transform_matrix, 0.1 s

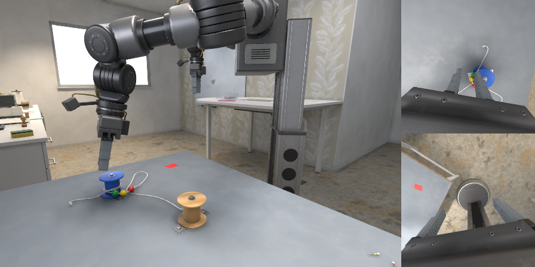R 317 10 1078, 0 0 -100, 0 -100 0, 110. L 463 596 916, 18 12 -98, 55 -83 0, 30. Camera 161 1060 1098, 13 -97 -21, -99 -13 0
right matrix: 1.000 -0.001 -0.001 0.317 -0.001 -1.000 -0.001 0.010 -0.001 0.001 -1.000 1.078; gripper: 0.110
left matrix: 0.814 0.553 0.179 0.463 0.539 -0.833 0.125 0.596 0.218 -0.005 -0.976 0.916; gripper: 0.030

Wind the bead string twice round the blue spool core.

right matrix: 1.000 -0.001 0.000 0.317 -0.001 -1.000 -0.001 0.009 0.000 0.001 -1.000 1.078
left matrix: 0.815 0.553 0.175 0.416 0.540 -0.833 0.117 0.589 0.211 -0.001 -0.977 0.924
